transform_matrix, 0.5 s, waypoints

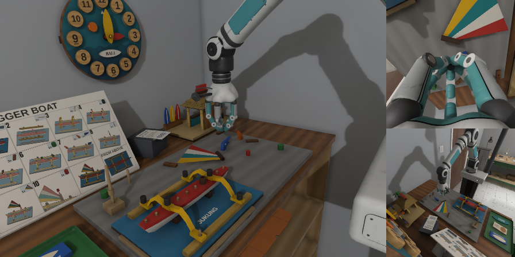R 601 -74 134, 0 0 -100, 31 -95 0, 10, tips 0 -12 146, 12 -4 146, 8 10 146, -8 11 146, -12 -4 147. Base. Camera 119 589 432, 64 -69 -35, -75 -66 -6
matrix: 0.952 0.307 0.004 0.601 0.307 -0.952 -0.004 -0.074 0.002 0.005 -1.000 0.134; gripper: 0.010; thumb: 0.000 -0.012 0.146; index: 0.012 -0.004 0.146; middle: 0.008 0.010 0.146; ring: -0.008 0.011 0.146; little: -0.012 -0.004 0.147
base: 0.000 0.000 0.000

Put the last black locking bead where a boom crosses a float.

matrix: 0.949 0.314 0.003 0.505 0.314 -0.949 0.004 0.100 0.004 -0.003 -1.000 0.135; gripper: 0.000; thumb: 0.000 -0.005 0.142; index: 0.001 0.000 0.140; middle: 0.000 0.000 0.139; ring: -0.001 0.002 0.140; little: 0.001 0.001 0.140
